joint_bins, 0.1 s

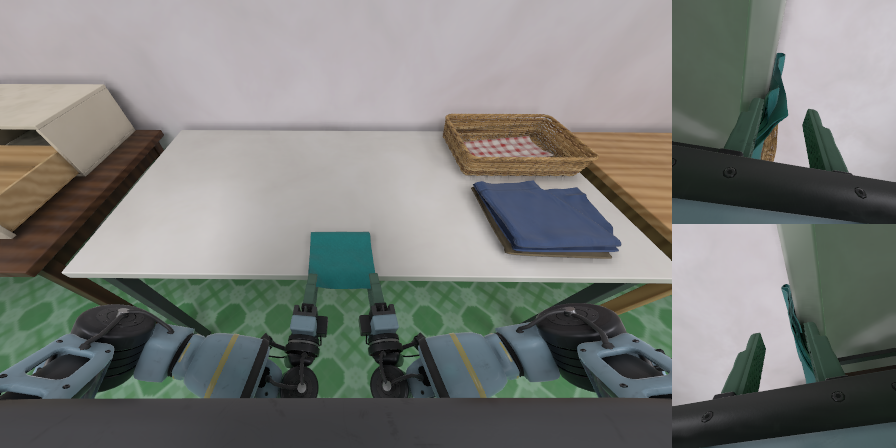R joints 74 27 -116 107 -53 -97 23, 450 -89 15, 100 8 1, 1 1 -100, 40. L joints 73 22 -114 105 -52 -97 20, 447 54 18, 100 -9 1, -1 -1 100, 40. Torso joints 404. Base. Head 0 50. Camera 192 0 544, 64 0 -77, 0 -100 0

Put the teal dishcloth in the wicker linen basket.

127 128 128 126 128 128 129 93 128 128 128 126 128 129 129 94 128 128 128 128 128 128
